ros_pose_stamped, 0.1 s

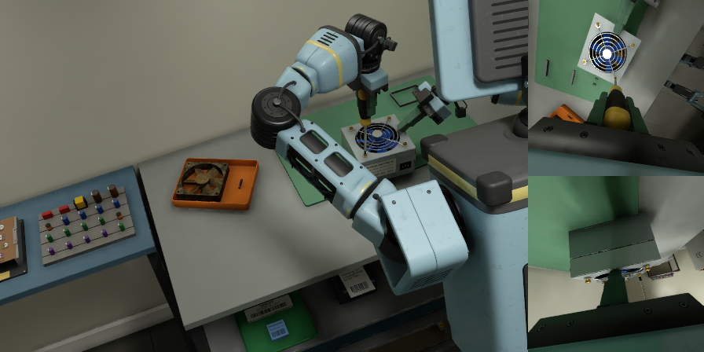R 553 22 113, 2 81 -59, -100 2 0, 0. L 500 148 267, 1 0 -100, -98 -22 -1, 31. Base. Camera -572 575 1235, 69 -10 -71, -26 -96 -13
right_pose: {position: {x: 0.5534, y: 0.0219, z: 0.1127}, orientation: {x: -0.623, y: 0.639, z: 0.316, w: 0.323}}
right_gripper: {position: 0.0000}
left_pose: {position: {x: 0.5003, y: 0.1475, z: 0.2667}, orientation: {x: -0.780, y: 0.626, z: -0.003, w: 0.001}}
left_gripper: {position: 0.0306}
base: {forward: 0.0000, left: 0.0000, turn_left: 0.000}

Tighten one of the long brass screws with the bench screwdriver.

right_pose: {position: {x: 0.5533, y: 0.0215, z: 0.1049}, orientation: {x: -0.625, y: 0.642, z: 0.313, w: 0.316}}
left_pose: {position: {x: 0.4994, y: 0.1482, z: 0.2647}, orientation: {x: -0.593, y: 0.805, z: -0.003, w: 0.000}}
left_gripper: {position: 0.0000}
base: {forward: -0.0001, left: 0.0001, turn_left: 0.000}
